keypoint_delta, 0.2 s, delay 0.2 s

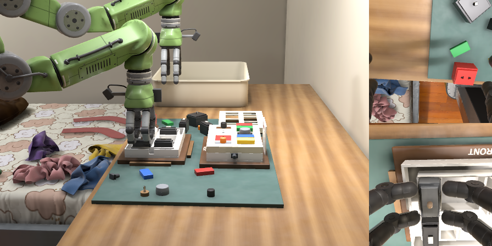R -111 379 1193, 0 100 0, 8 0 100, 23, tips 18 -20 130, 18 20 130, -18 20 131, -18 -20 131. L -45 281 1571, 0 100 0, -5 0 -100, 126, tips 18 74 147, 18 -74 147, -18 -74 147, -18 74 147. Base. Camera 430, 0 27 96, 100 2 0

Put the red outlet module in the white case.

R500472500499500495500500504t500500500i500500500m500500500r500500500 L494504493482500518518501482t500488500i500512500m500512500r500488500 B500500500
